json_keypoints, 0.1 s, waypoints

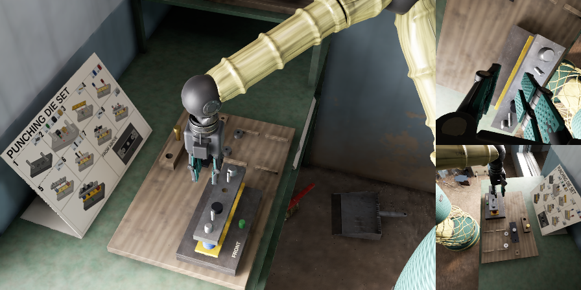R 673 -94 198, -1 0 -100, -98 -19 0, 35. Camera 354 596 1080, 27 -64 -72, -93 -37 -1
{"arm": {"points": [673.8, -94.8, 317.8, 700.1, -89.2, 197.7, 646.4, -99.7, 198.0]}}

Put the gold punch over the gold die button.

{"arm": {"points": [734.8, -166.6, 317.8, 761.5, -161.4, 197.8, 707.8, -172.0, 197.9]}}
